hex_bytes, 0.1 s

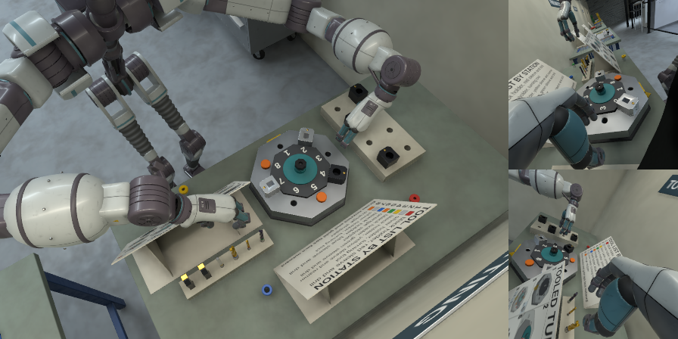R -141 873 306, 1 100 0, 100 -1 9, 46, tips 21 25 153, 34 91 155, 9 91 155. L 248 1013 657, -9 99 12, 62 -3 78, 58, tips 21 -19 153, 34 -97 155, 9 -98 154. Base. Camera 1164, -6 89 46, 100 7 0

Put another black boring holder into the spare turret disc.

8008008008008008009D280080080080080080080080080084F8DB8207EE8558CD829800800800800800800800800800800800800
